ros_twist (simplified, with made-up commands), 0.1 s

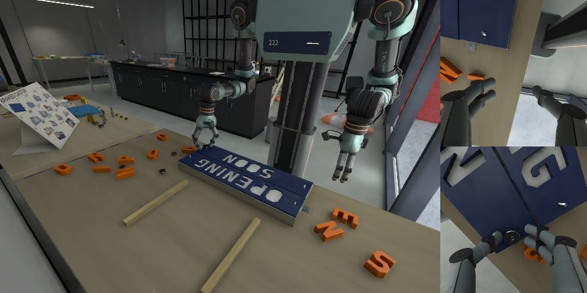R 292 -266 66, 5 -3 -100, 87 -49 6, 36, tips 0 -27 146, 12 26 147, -12 25 146. L 215 258 105, 0 0 -100, -99 -14 0, 60, tips 0 39 146, 12 -38 146, -12 -38 147. Base. Camera 902 255 479, -72 -52 -46, -59 80 3

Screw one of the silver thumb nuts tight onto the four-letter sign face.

right_twist: {linear: {x: -0.013, y: -0.006, z: -0.005}, angular: {x: 0.00, y: 0.00, z: -0.04}}
right_gripper: {position: 0.025}
right_thumb: {thumb_x: 0.000, thumb_y: 0.010, thumb_z: 0.000}
right_index: {index_x: 0.000, index_y: 0.000, index_z: 0.000}
right_middle: {middle_x: 0.000, middle_y: 0.000, middle_z: 0.000}
left_twist: {linear: {x: 0.000, y: 0.000, z: 0.000}, angular: {x: 0.00, y: 0.00, z: 0.00}}
left_gripper: {position: 0.060}
left_thumb: {thumb_x: 0.000, thumb_y: 0.000, thumb_z: 0.000}
left_index: {index_x: 0.000, index_y: 0.000, index_z: 0.000}
left_middle: {middle_x: 0.000, middle_y: 0.000, middle_z: 0.000}
cmd_vel: {linear: {x: 0.000, y: 0.000}, angular: {z: 0.00}}
